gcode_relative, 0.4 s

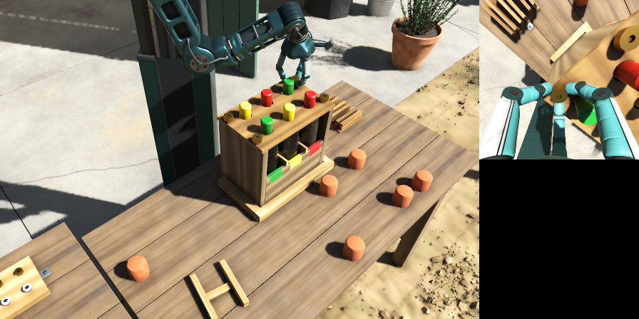R -51 388 290, 1 0 -100, 90 -45 1, 25, tips 0 -22 151, 18 10 151, -18 10 151. Base. Camera 1038 324 1037, -69 -7 -72, -10 100 0

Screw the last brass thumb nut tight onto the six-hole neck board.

G91 G1 X-0.2 Y0.1 Z0.8 A-0.3 B0.4 C17.9 S7.9
M100 (thumb) 0.0 6.4 -2.2
M100 (index) -8.8 -5.0 -3.8
M100 (middle) 10.3 -5.3 -4.8
